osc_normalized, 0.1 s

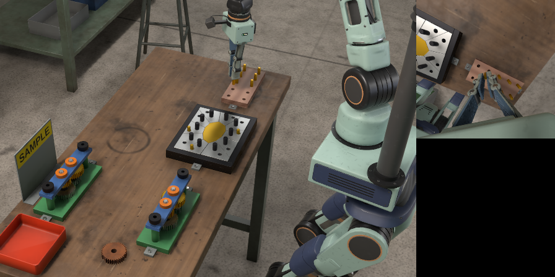R 463 -125 88, 1 0 -100, 78 -63 0, 8. Base. Camera -248 1374 1126, 37 -70 -62, -87 -49 3

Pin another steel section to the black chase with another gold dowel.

[-0.065, 0.121, 0.008, 0.001, -0.003, -0.001, 1.00, 0.000, 0.000, 0.000]
